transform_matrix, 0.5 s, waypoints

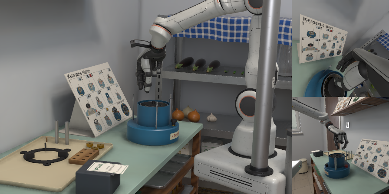R 588 14 223, 4 -3 -100, 87 -49 5, 30, tips 21 41 176, 34 92 178, 9 92 178, -14 57 93, -30 56 85. Base. Camera -789 1433 607, 68 -70 -21, -72 -70 2
matrix: 0.488 0.872 0.037 0.588 0.873 -0.488 -0.029 0.014 -0.007 0.046 -0.999 0.223; gripper: 0.030; thumb: 0.021 0.041 0.176; index: 0.034 0.092 0.178; middle: 0.009 0.092 0.178; ring: -0.014 0.057 0.093; little: -0.030 0.056 0.085
base: 0.000 0.000 0.000

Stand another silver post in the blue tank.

matrix: 0.521 0.853 0.033 0.678 0.854 -0.520 -0.017 0.189 0.003 0.037 -0.999 0.200; thumb: 0.022 0.041 0.177; middle: 0.009 0.091 0.178
